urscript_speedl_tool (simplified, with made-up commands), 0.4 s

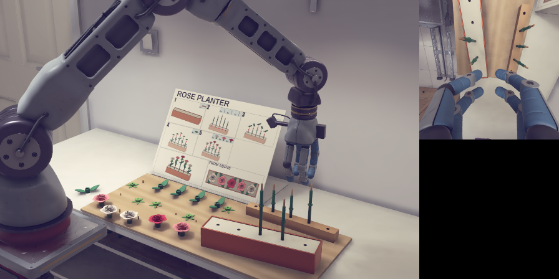R 218 575 1220, 1 100 0, 47 0 88, 22, tips 18 -19 146, 18 19 147, -18 19 146, -18 -19 146. Base. Camera 802, 0 37 93, 100 0 0

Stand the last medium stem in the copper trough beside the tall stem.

speedl(in_tool([-0.021, 0.182, 0.078, 0.01, 0.01, 0.19]), a=5)
rq_move(209)
set_thumb([0.000, 0.000, 0.000])
set_index([0.000, 0.000, 0.000])
set_middle([0.000, 0.000, 0.000])
set_ring([0.000, 0.000, 0.000])
set_base([0.000, 0.000, 0.000])
